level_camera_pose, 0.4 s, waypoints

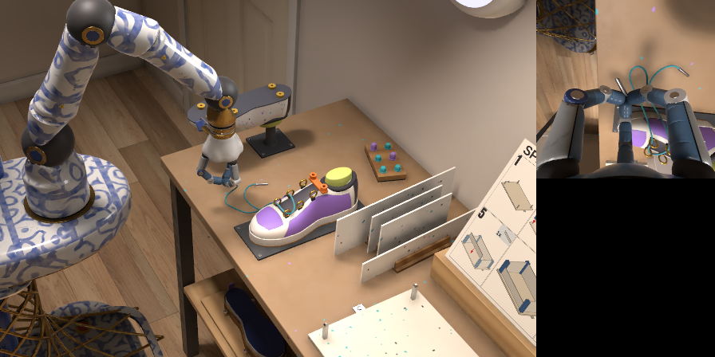R -81 1239 1448, 1 100 0, 99 -1 13, 2, tips 0 -10 132, 9 5 133, -5 3 132. Base. Camera 1313, 1 65 76, 100 -2 0
R480810612501600500599499513002t500500500i500500500m500500500 B500500500

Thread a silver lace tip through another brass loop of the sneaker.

R486801613500600500584500445000t500509495i488493492m511494492
